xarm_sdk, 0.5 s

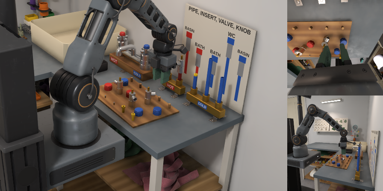R 491 94 898, 1 1 -100, 13 -99 -1, 28. Base. Camera -546 -1057 1667, 56 67 -48, 79 -62 5
arm.set_servo_cartesian([490.6, 94.5, 897.9, -179.7, -0.6, 7.2])
arm.set_gripper_position(255)
base.move(0.0, 0.0, 0.0)

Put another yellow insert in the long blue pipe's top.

arm.set_servo_cartesian([368.1, 131.2, 855.9, -179.7, -0.3, 13.5])
base.move(-0.1, 0.0, 0.0)
